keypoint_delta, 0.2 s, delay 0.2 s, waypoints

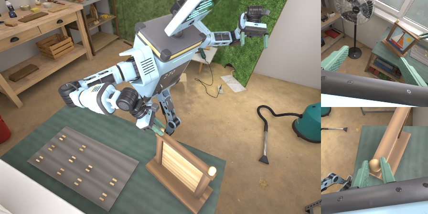R 21 615 468, 64 76 -10, -14 -1 -99, 25. L 503 405 872, -11 48 -87, -99 -5 10, 110. Base. Camera 930, 2 71 70, 100 -3 0

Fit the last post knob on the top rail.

R501498499501501521495502483 L500499500500500500500501501 B500500500
